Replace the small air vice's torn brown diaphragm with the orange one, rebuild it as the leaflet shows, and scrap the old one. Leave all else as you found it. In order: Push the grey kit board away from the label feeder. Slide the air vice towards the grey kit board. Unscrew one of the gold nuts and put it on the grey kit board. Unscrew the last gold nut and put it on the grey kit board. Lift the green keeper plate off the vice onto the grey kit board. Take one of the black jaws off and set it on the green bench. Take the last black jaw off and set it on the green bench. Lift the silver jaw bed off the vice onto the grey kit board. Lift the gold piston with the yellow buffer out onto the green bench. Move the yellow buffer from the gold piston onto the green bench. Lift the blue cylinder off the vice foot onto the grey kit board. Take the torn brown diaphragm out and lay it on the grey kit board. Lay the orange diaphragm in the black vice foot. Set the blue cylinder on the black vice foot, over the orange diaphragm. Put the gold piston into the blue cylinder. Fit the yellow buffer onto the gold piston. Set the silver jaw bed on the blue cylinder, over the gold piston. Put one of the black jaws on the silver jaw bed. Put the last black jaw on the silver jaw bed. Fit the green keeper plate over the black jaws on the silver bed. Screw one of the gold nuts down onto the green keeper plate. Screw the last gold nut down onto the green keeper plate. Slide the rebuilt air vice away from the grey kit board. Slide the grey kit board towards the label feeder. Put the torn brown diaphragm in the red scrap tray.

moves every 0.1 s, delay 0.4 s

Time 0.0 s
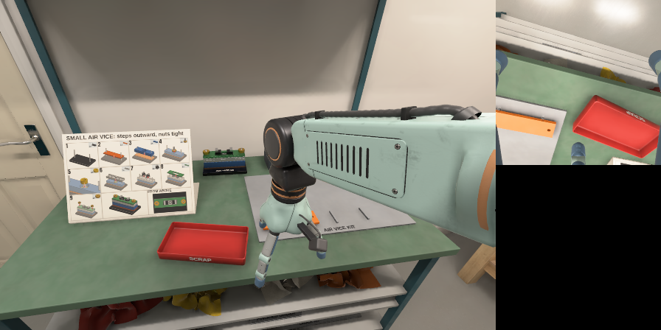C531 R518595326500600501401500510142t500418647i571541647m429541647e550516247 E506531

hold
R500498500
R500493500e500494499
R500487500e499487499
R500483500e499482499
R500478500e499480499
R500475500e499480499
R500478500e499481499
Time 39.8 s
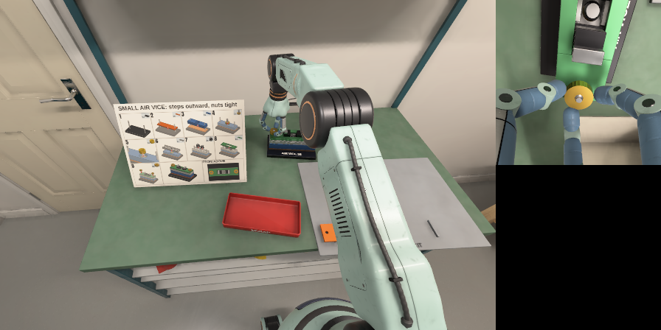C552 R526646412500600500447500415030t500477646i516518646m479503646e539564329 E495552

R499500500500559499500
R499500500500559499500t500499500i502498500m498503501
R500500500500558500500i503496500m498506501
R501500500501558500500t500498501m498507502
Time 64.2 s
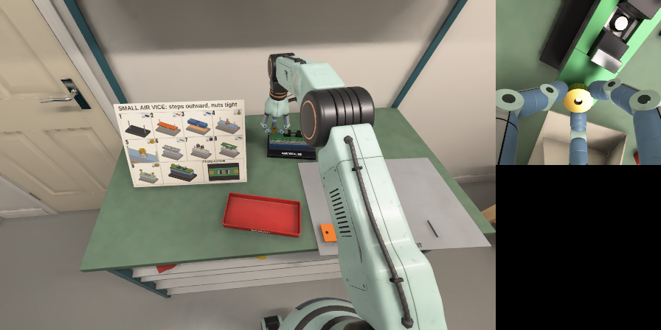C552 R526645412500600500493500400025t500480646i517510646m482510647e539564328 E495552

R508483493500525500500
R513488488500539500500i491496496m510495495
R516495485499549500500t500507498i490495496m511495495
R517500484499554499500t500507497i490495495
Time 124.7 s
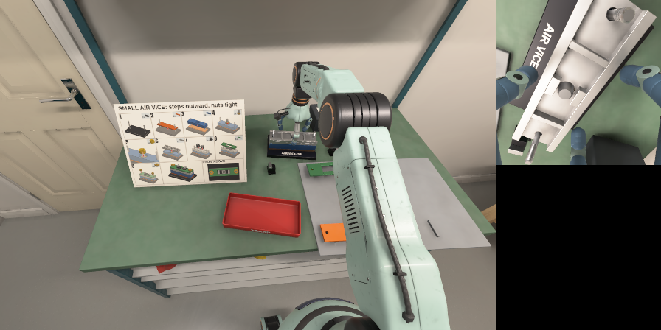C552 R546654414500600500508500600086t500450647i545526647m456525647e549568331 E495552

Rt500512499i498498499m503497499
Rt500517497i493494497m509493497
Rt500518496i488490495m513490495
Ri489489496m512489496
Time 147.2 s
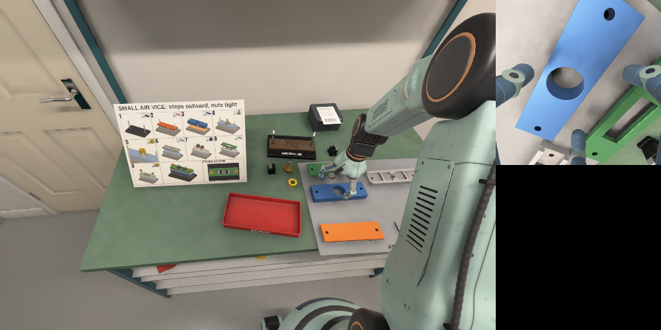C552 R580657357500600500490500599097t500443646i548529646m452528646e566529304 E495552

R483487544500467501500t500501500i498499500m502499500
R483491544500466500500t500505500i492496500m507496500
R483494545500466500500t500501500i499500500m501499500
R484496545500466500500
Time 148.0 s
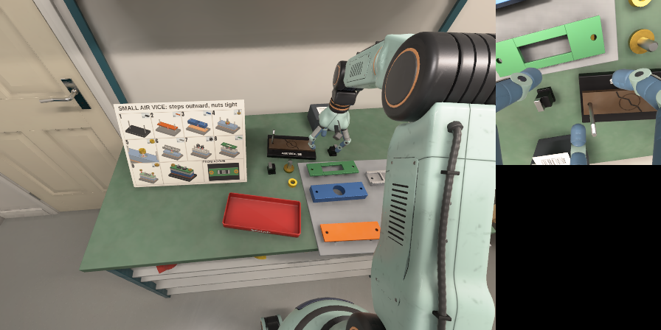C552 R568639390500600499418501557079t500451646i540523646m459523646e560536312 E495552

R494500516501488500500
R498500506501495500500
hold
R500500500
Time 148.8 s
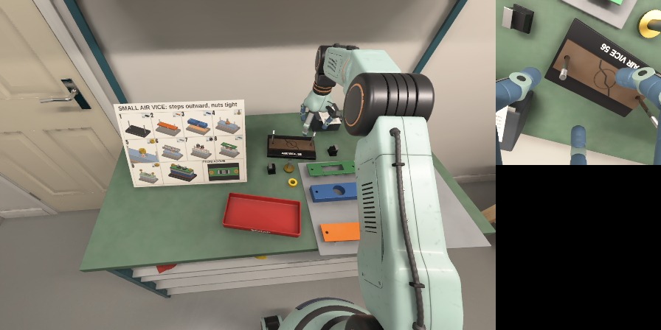C552 R560639409500600500400500507082t500450646i542525646m457525646e556555325 E495552

R500538500
R500542501
R499540500
R499532500t500512500i490494500m510494500
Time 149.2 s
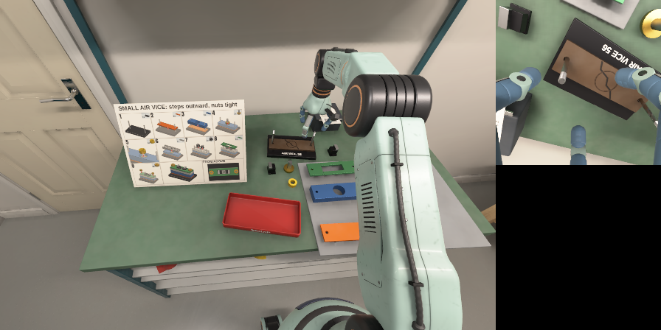C552 R560643410500600500400500507083t500450646i542525646m457525646e556556326 E495552

R500518500
R500508500t500512500i490494500m510494500
Rt500501500i490494500m510494500
Rt500502500i499499500m502499500
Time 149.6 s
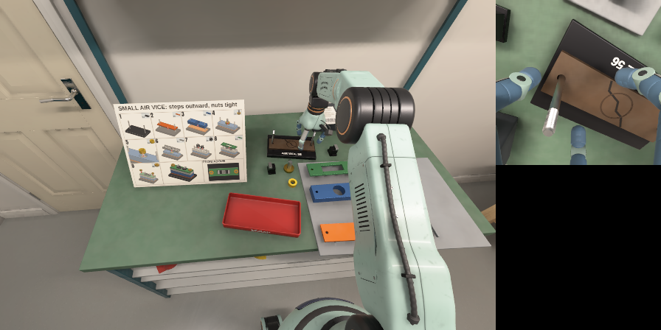C552 R560661410500600500400500507082t500451646i542525646m458525646e556564329 E495552

Rt500506498i494496498m506497498
Rm505498498
hold
Rt500506500i494497499m506497499
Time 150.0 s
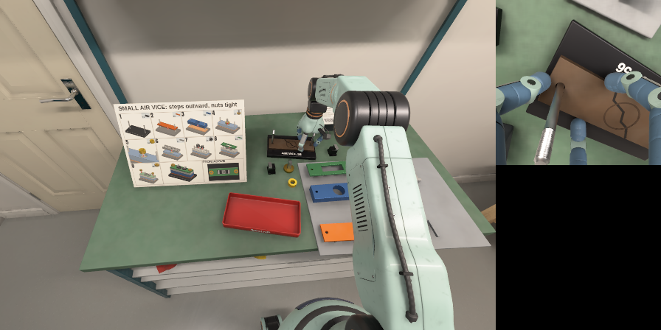C552 R560664410501600500400501507061t500460647i533519647m468518647e556567331 E495552

hold
R500502500
R500501500t500507499i493496499m506497499
R499499500t500507498m507496498
R499497500t500508498i492495498m508496498
R500495500t500506498i491495497m509496497
R500491500t500506499i490495497m510496497
R500487500t500507499i488495497m511495497
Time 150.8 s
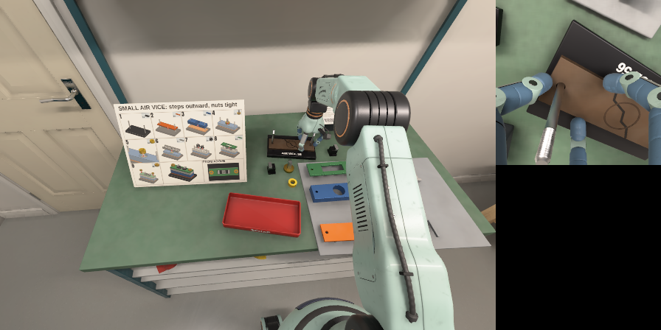C552 R560663410501600500400501507057t500462647i531518646m469517646e556566330 E495552

R500484500t500508498i487494496m512494496
R500483500i486493496m513494496
R500477500
R500469500
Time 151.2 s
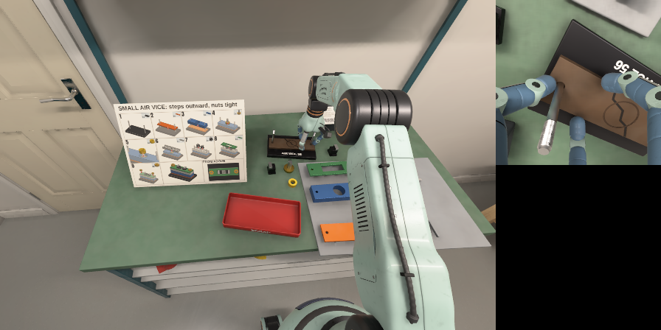C552 R560661410500600500400500507053t500466646i531517646m470516646e556565330 E495552

R500463500
R500461500
R505464497
R515469490499499501500
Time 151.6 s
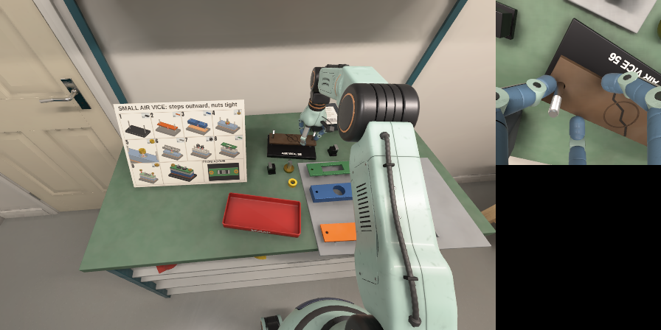C552 R560653410500600500400500507052t500467646i531516646m470516646e556561328 E495552

R527476481
R537485474500498500500
R542492470500498500500
R544497469499498500500
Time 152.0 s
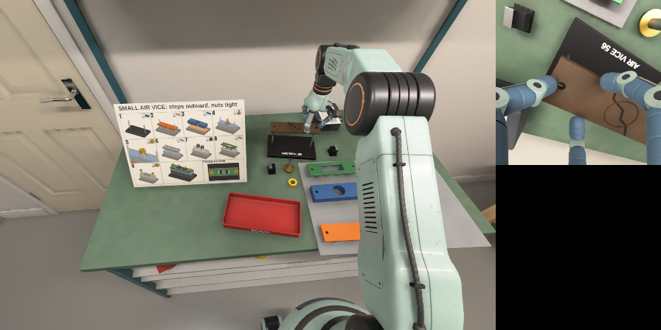C552 R561637409501600501400501507051t500467646i531515646m470515646e557554325 E495552

R544501469499498500500
R544504470500498500500
R544506470500498500500
R544508469500498500500
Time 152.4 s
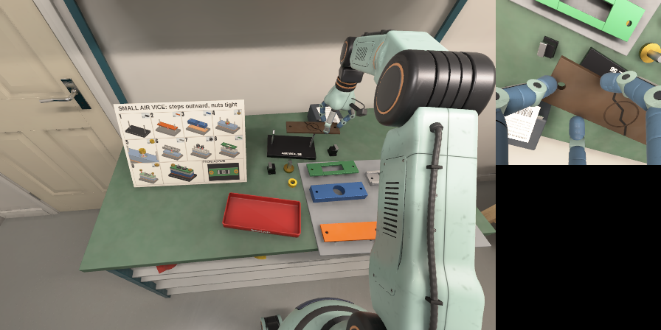C552 R576630399500600501400500505051t500467646i531515646m470515646e563542317 E495552

R543509469499497500500
R542511470
R542513471500498500500
R542514470500498500500
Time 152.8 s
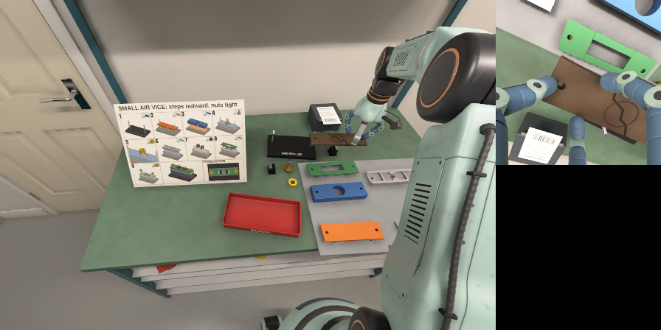C552 R596631385500600501400500501051t500467646i531515646m470515646e572535309 E495552

R542515470500498499500
R542518471500498499500
R540520472500498500500
R539523473500498500500
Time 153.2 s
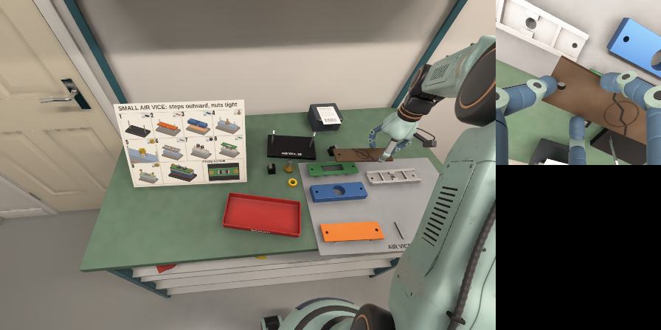C552 R615636372499600500400499498051t500467646i531515646m470515646e580533304 E495552

R537527474500498499500
R534532475499498499500
R527534480
R518533488500499500500
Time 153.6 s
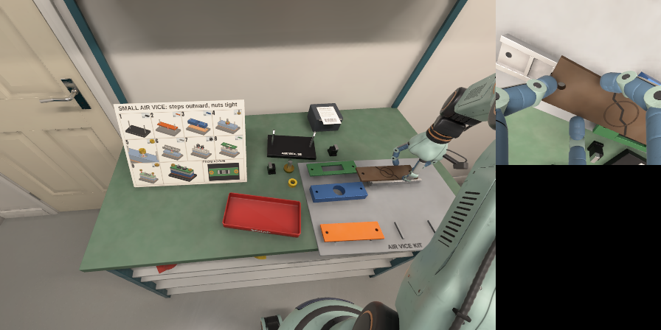C552 R633644359499600500400499495051t500467646i531515646m470515646e590535300 E495552

R509526494
R503514498
R500505499t500505498i489496496m511496496
Rt500497500i498501499m501501499
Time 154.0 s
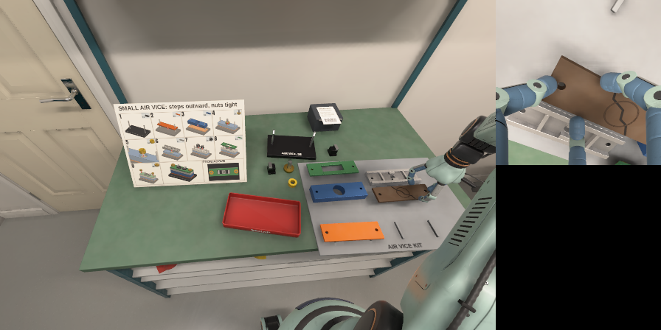C552 R648658348500600500400500492051t500467646i531515646m470515646e600542300 E495552

R500501500t500487501i508507500m491507500
Rt500483501i512509500m487509501
Ri512508501m488508501
Rt500494500
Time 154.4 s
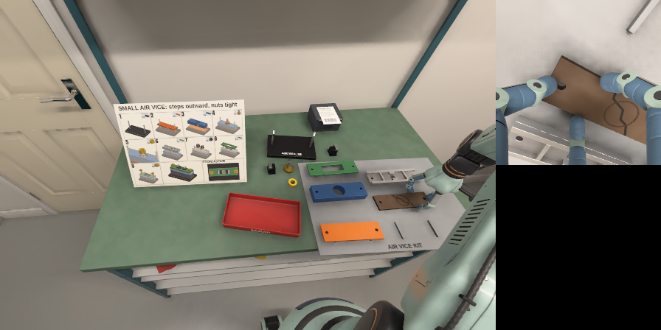C552 R651665347500600500400500491051t500467646i531515646m470515646e604547301 E495552

Rm498502500
R498495499500501500500t500493500i507504500m493504500
R496486499500503500500m494504500
R487478496500509500500
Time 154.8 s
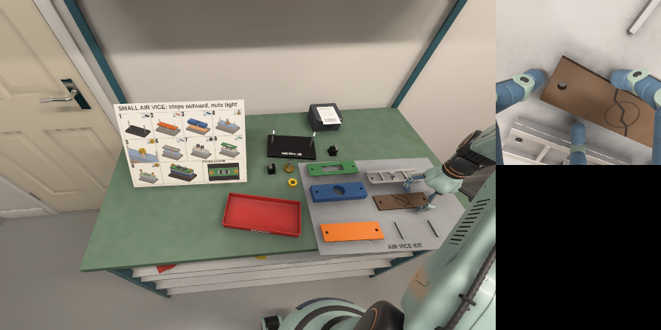C552 R651666347500600500400500491078t500452647i540523647m459523647e604547301 E495552

R474473490500518500500
R462475485500525500500
R455482483500530500500
R451489482499532500500
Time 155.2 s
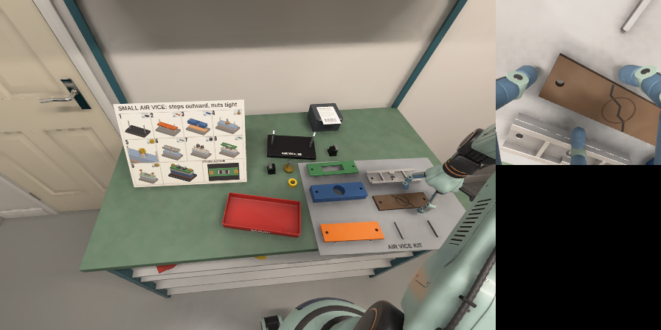C552 R650663346500600500400500493093t500446647i547527647m453527647e603545300 E495552

R451493482499533500500
R450496482499534501500
R450498481499534501500
R450500481500533500500
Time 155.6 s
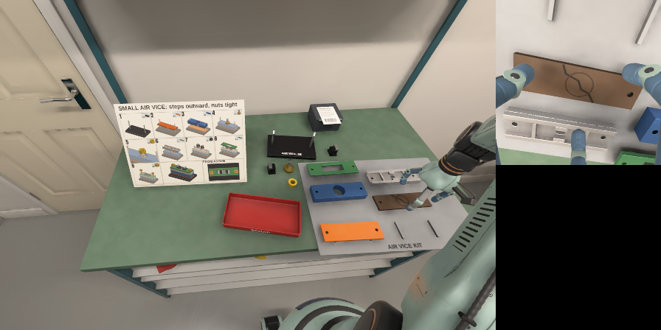C552 R635653341500600501404500529096t500444646i549528647m452528647e592531294 E495552

R451501482500533500500
R452502482499533501500
R452504482499532501500
R459504484500527501500
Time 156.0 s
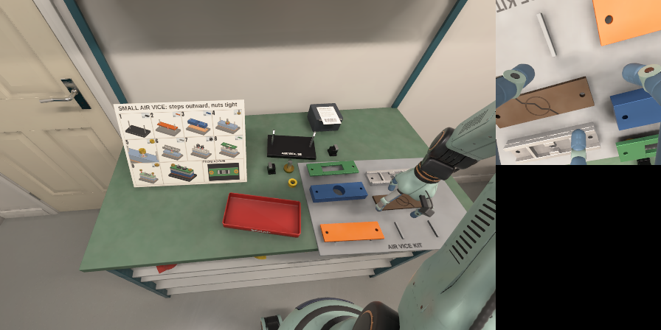C552 R613651332501600500431500572096t500444646i549528647m452528647e579521289 E495552

R470503489500520501500
R482502493500513501500
hold
hold
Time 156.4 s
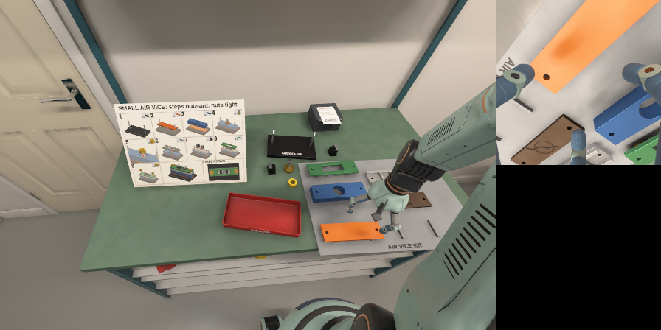C552 R591652324501600500474500597097t500444646i549528647m452528647e569516284 E495552

hold
hold
R500507500
R500514500
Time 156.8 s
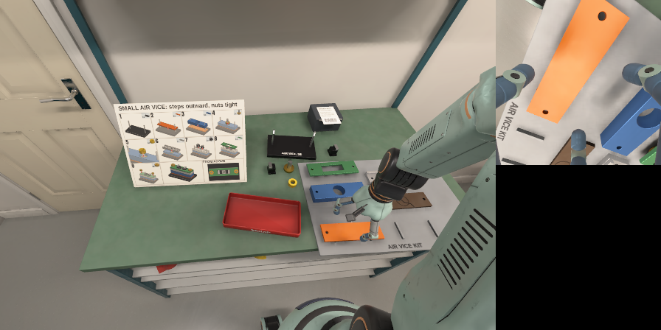C552 R582653321500600501495500600097t500444646i549528647m452528647e565514283 E495552

R500521500
R500525500t500507500i495498500m505497500
R500523500t500513500i490495500m510494500
R500516500500499500500t500512500i490494500m510494500
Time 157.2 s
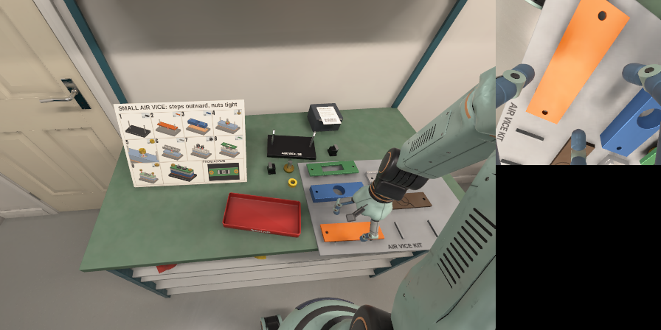C552 R582654321500600500495500600097t500444646i549528647m452528647e566515284 E495552

R499508500t500511500i490494500m510494500
Rt500498500i490494500m510494500
Ri489494500m510494500
Rt500501500i496497500m500499500
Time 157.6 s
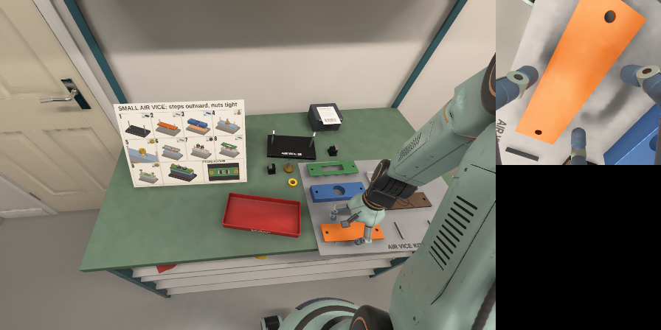C552 R582664321500600500495500600086t500450647i545526647m456526647e569521292 E495552

R500501500t500508499i500498499m501498499
Rt500513498i498497498m503497498
Rt500514498i494494497m507494497
Ri494493498m506493498
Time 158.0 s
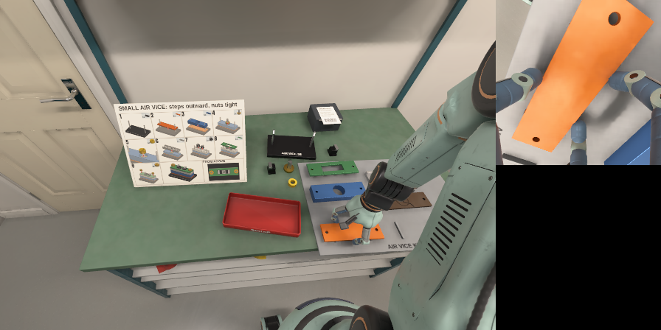C552 R582666321500600500494500600069t500451647i534521647m466520647e569522294 E495552

Rt500510499i495492498m505492498
hold
R500495501
R499488504
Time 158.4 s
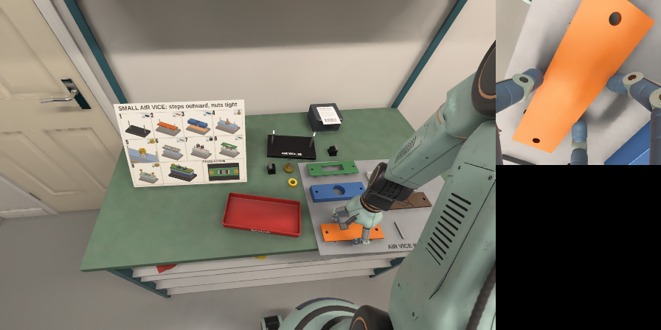C552 R582666321500600500494500600066t500454646i533521646m468520646e569522295 E495552

R495480512500501500500t500511499i496492499m504492499
R491474523
R487474534500501500500
R485479540500502500500
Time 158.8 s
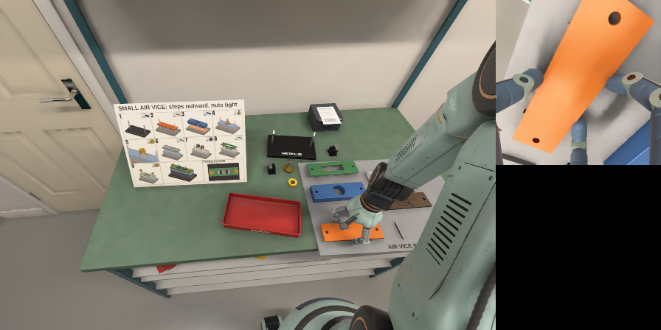C552 R582665321500600500494500600065t500453646i532520646m468519646e569522294 E495552

R484483543500502500500i497493498m503492498
R483486545501502500500
R483488546501502500500
R483490546i498493499m502493499
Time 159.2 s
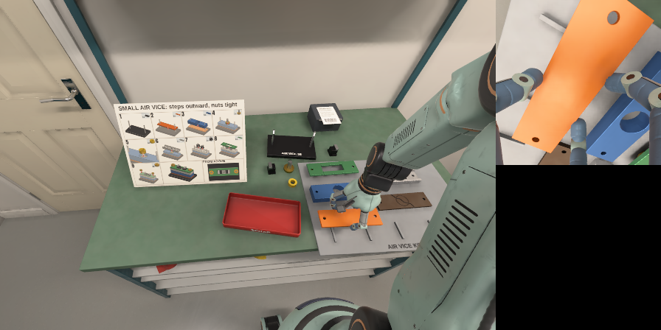C552 R578655331500600500495500600065t500453647i533519646m468519646e564518289 E495552

R483492545500501500500
R482493546501502500500
R482493546501502500500
R483494546501502500500
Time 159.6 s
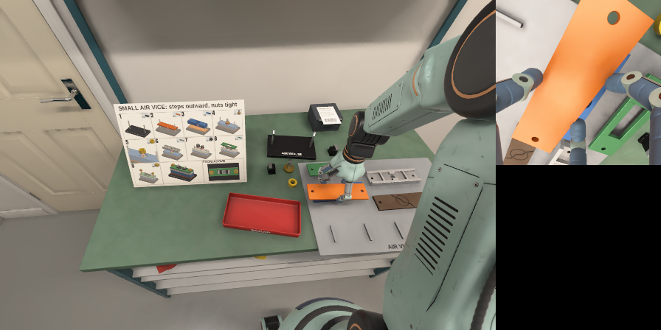C552 R571648350500600500499500600065t500452647i533519646m468518646e560521294 E495552

R483495547501502501500
R482496547501502501500
R482496546
R482497546501501500500
